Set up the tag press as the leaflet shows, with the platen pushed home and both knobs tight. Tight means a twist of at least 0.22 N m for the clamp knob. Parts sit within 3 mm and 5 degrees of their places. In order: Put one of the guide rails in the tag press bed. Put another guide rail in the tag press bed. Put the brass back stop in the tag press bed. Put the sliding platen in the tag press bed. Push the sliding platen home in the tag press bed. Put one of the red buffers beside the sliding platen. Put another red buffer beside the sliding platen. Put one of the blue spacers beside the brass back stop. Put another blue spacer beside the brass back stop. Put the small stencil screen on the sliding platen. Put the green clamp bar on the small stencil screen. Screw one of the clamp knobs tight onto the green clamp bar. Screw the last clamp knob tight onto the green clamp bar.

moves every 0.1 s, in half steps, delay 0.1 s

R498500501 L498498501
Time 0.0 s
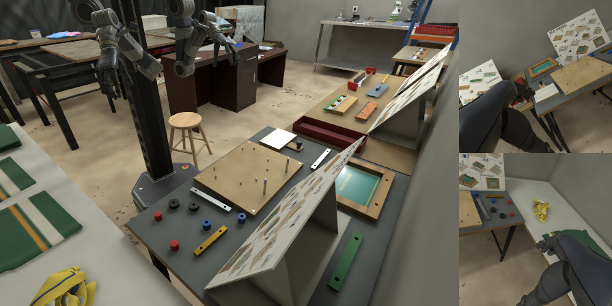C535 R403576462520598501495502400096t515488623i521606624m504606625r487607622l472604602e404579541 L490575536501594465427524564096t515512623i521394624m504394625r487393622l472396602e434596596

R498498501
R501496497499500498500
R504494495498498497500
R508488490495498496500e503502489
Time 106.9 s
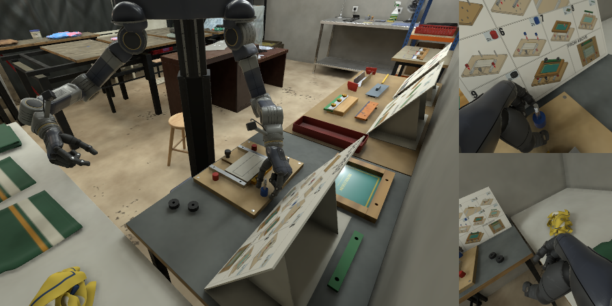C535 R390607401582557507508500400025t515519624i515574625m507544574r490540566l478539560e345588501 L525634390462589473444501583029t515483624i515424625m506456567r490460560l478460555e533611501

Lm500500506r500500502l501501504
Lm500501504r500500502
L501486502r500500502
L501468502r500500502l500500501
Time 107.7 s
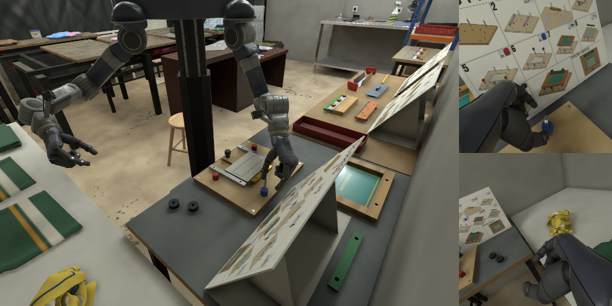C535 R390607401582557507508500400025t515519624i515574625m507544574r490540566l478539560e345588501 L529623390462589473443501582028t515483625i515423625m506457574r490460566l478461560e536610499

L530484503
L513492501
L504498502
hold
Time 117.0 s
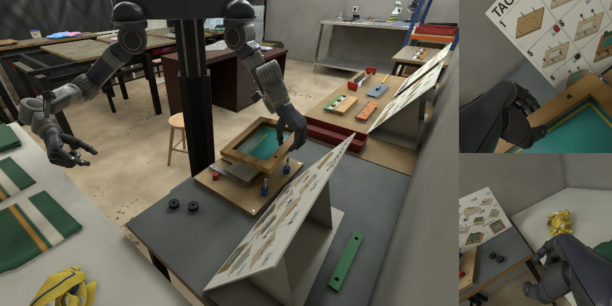C535 R390607400582557507508500400025t515519624i515574625m507544574r490540566l478539560e345589501 L543612417496600503428495569024t516475624i520435625m504436625r488437622l472439609e546603495

L471514443501502502500
L484514470t499464485i501520493r500504499
L494508490
hold
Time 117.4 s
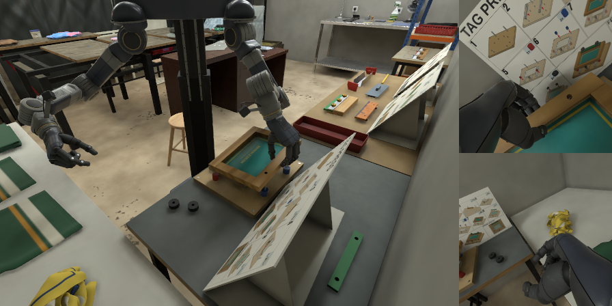C535 R390607400582557507508500400025t515519624i515574625m507544574r490540566l478539560e345588501 L535615403496600505429494570024t516475624i520435625m504436625r488437622l472439609e545599485

hold
Li498518494m500509497
hold
L502498503501500502500
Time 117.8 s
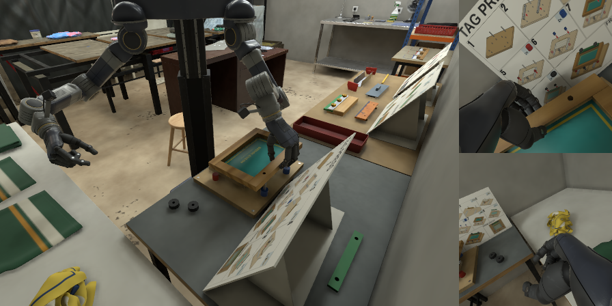C535 R390607401582557507508500400025t515519624i515574625m507544574r490540566l478539560e345588501 L535616403496600504429494570024t514475624i522436625m504435625r487436622l472438609e545599485

L504498502
L504498502i499519493r500506498
hold
hold
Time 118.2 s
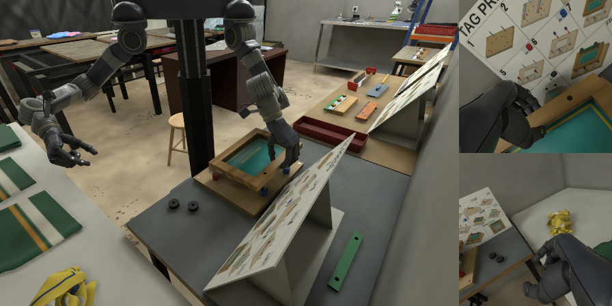C535 R390607401582557507508500400025t515519624i515574625m507544574r490540566l478539560e345588501 L535616403496600504429494570024t514474624i521435625m504435625r487436622l472439609e545599485

L502496503500498507500
L504492502499496513500
L504494500498496515500
L504496500500496514500
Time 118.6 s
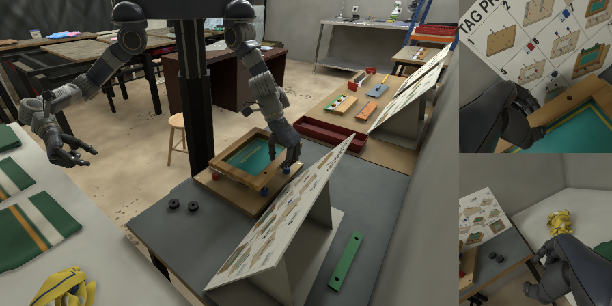C535 R390607401582557507508500400025t515519624i515574625m507544574r490540566l478539560e345588501 L535615403491600503428491569024t514475624i520435625m504435625r487436622l472439609e545599485

hold
L501496502499500503500
hold
L500498504
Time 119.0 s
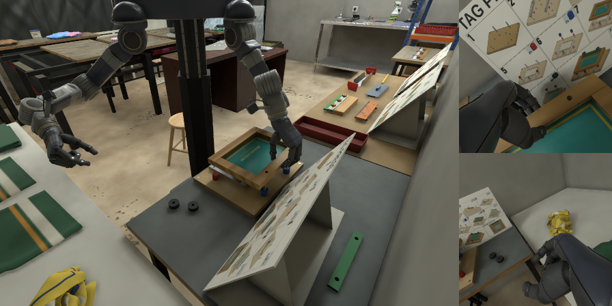C535 R390607401582557507508500400025t515519624i515574625m507544574r490540566l478539560e345588501 L536615403485599502428488568024t514475624i520435625m504435625r487436622l472439609e545600485

hold
L501504502499500503500
L501508502
L502508503499500503500
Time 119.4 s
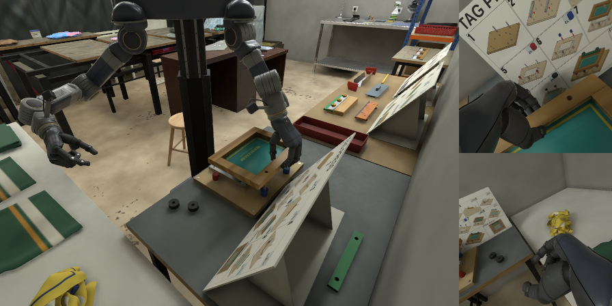C535 R390607401582557507508500400025t515519624i515574625m507544574r490540566l478539560e345588501 L535615403485599501428488568024t514475624i520435625m504435625r487436622l472439609e544600486

L502508503
L499510503
L499510503t502464485
L501508502
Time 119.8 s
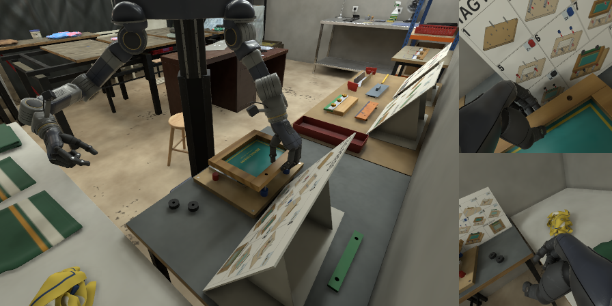C535 R390607401582557507508500400025t515519624i515574625m507544574r490540566l478539560e345588501 L535618403484599501428488568024t514475624i520435625m504435625r487436622l472439609e544601488

L501508502
L501510502
L502510503
L500510504
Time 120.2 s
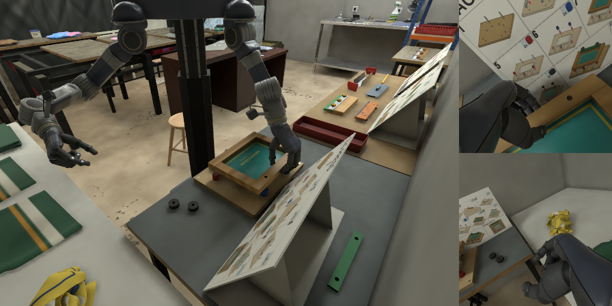C535 R390607401582557507508500400025t515519624i515574625m507544574r490540566l478539560e345588501 L535620403484599501428488568024t514474624i520435625m504435625r487436622l472439609e543602489

L499508503
L501498502
hold
L501498502
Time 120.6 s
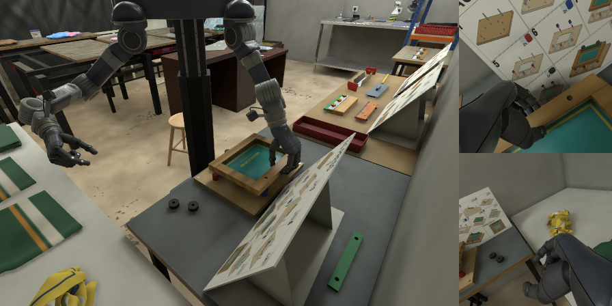C535 R390607401582557506508500400025t515519624i515574625m507544574r490540566l478539560e345588501 L536621403484599501428488568024t514475624i520435625m504435625r487436622l472439609e543603489

hold
hold
hold
L499486503
L499474503
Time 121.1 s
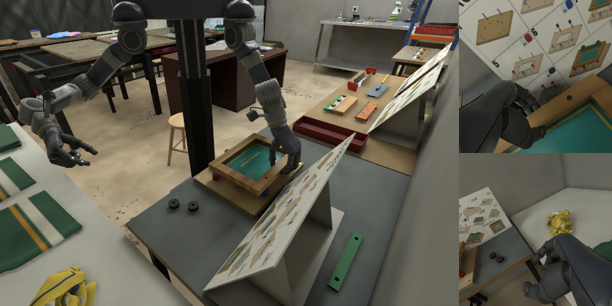C535 R390607401582557507508500400025t515519624i515574625m507544574r490540566l478539560e345588501 L536621403484599501428488568024t514475624i520435625m504435625r487436622l472439609e543603489

L499470503
L501474502
L501482502
hold
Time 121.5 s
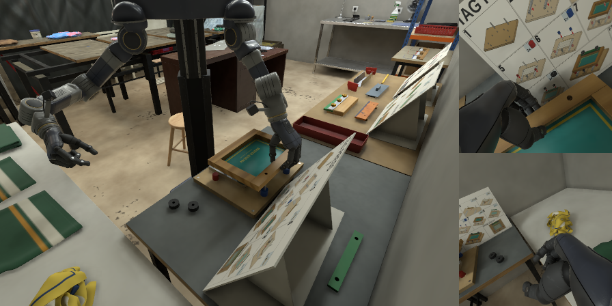C535 R390607401582557507508500400025t515519624i515574625m507544574r490540566l478539560e345588501 L535616403484599501428488568024t514475624i520435625m504435625r487436622l472439609e543601487

hold
hold
L502502503
L502506503
L501508502499500503500
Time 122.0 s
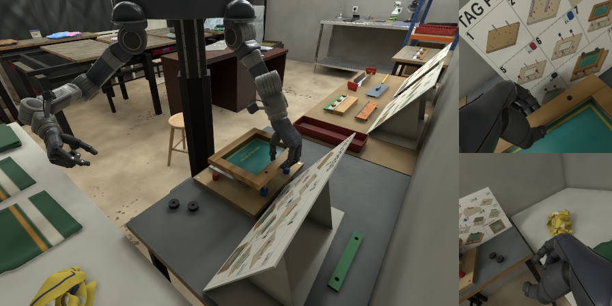C535 R390607401582557507508500400025t515519624i515574625m507544574r490540566l478539560e345588501 L535616403484599501428488568024t514475624i520435625m504435625r487436622l472439609e544601487

L501508502
L501508502
L501510502
L501510502
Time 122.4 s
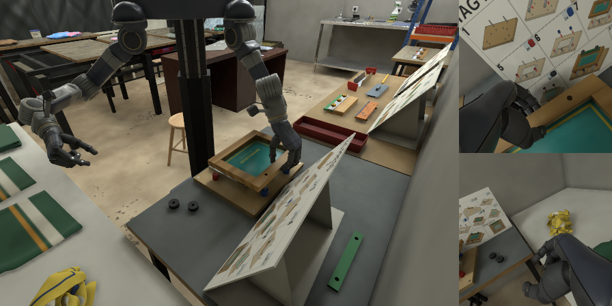C535 R390607401582557507508500400025t515519624i515574625m507544574r490540566l478539560e345588501 L535618403483599500428488568024t514475624i520435625m504435625r487436622l472439609e543602488

L502508503
L500508504
L499510503
L501510502
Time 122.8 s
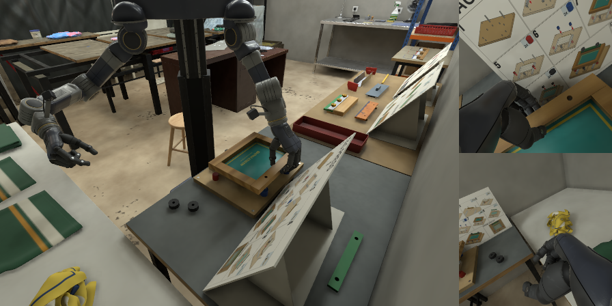C535 R390607401582557507508500400025t515519624i515574625m507544574r490540566l478539560e345588501 L535621403483599500428488568024t514475624i520435625m504435625r487436622l472439609e542603489

L501508502
L501508502t503464485r501504499l500502500
L500510504
L500512504
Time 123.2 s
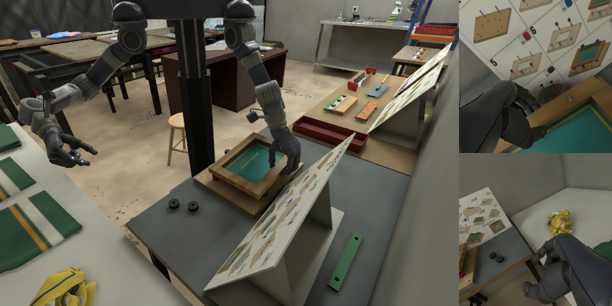C535 R390607401582557507508500400025t515519624i515574625m507544574r490540566l478539560e345588501 L535623402484599500428488568024t515475624i520435625m504436625r487437622l472438609e542604490

L501498502
L501492502
hold
hold
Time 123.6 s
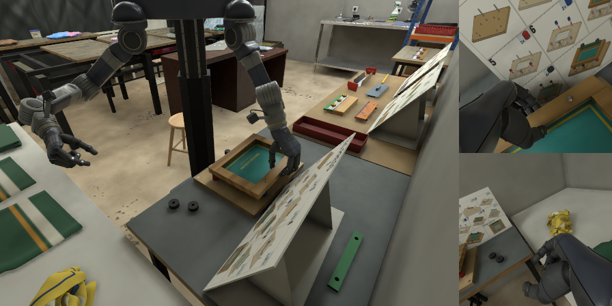C535 R390607400582557507508500400025t515519624i515574625m507544574r490540566l478539560e345589501 L536623402483599501428487568024t515475624i520435625m504435625r487436622l472439609e541604490

hold
hold
L501488502
L499478503
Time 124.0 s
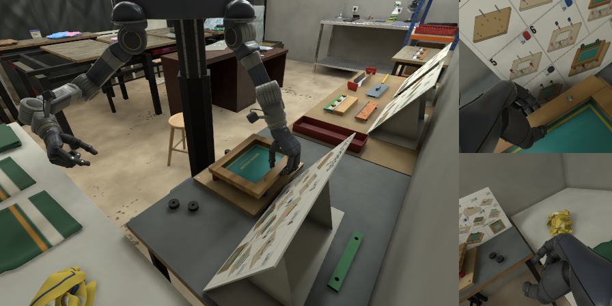C535 R390607401582557507508500400025t515519624i515574625m507544574r490540566l478539560e345588501 L536623403483599500428488568024t515475624i520435625m504435625r487436622l472439609e541604490

L499472503
L502474503
L502476503
L499478503m500508498r500505498l500501500
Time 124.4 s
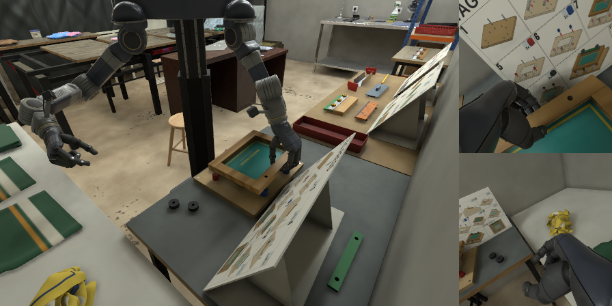C535 R390607400582557507508500400025t515519624i515574625m507544574r490540566l478539560e345588501 L536618403483599500428488568024t515475624i520435625m504435625r487436622l472439609e542602488

L501484502
hold
hold
hold
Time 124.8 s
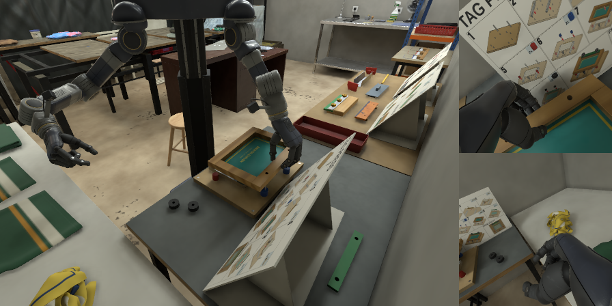C535 R390607401582557507508500400025t515519624i515574625m507544574r490540566l478539560e345588501 L536615403483599500428488568024t515475624i520435625m503436625r487437622l472439610e543601487

L499500503499502503500
L500504504497504507500
L502506503495504508500
L504508502496502505500
L502510503
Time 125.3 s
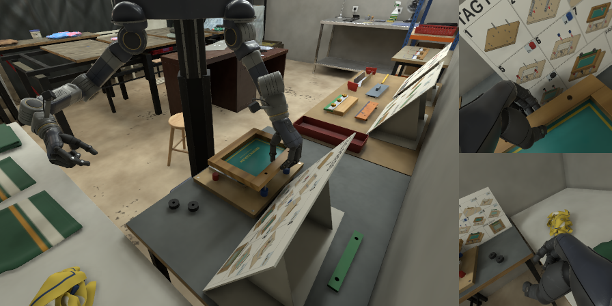C535 R390607401582557507508500400025t515519624i515574625m507544574r490540566l478539560e345588501 L535617403481598499430487570024t515475624i520435625m503436625r487437622l472439610e542603489

L500510504t501464484r501504499
L501508502
L501510502
L499510503
